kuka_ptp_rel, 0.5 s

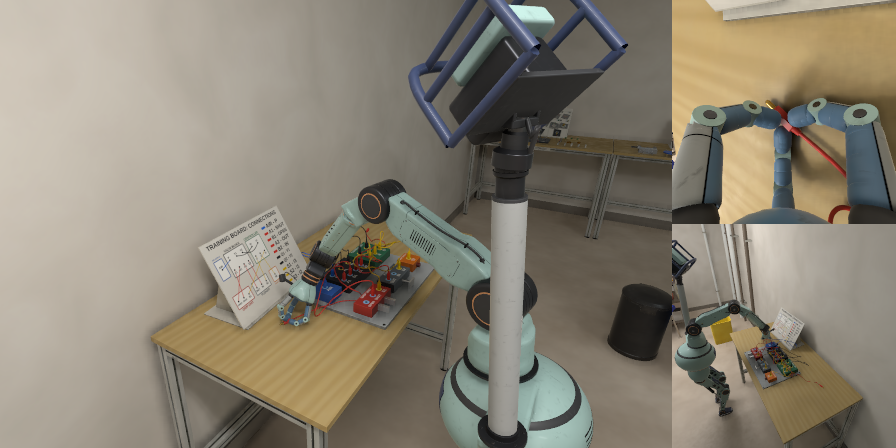R joints 13 55 80 55 45 59, 612 -8 826, 23 52 -82, -33 -75 -57, 10, tips 0 -12 131, 13 6 131, -12 5 132. Torso joints 290. Base. Camera -136 878 1661, 49 -78 -39, -85 -53 0

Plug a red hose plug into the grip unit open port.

PTP_REL {A1 -0.02, A2 -1.22, A3 0.58, A4 -0.46, A5 0.35, A6 0.69}
GRIP(0.0)
SET_thumb({thumb_x 0.0, thumb_y 2.6, thumb_z -0.7})
SET_index({index_x -4.2, index_y -2.1, index_z -3.1})
SET_middle({middle_x 3.8, middle_y -1.8, middle_z -2.3})
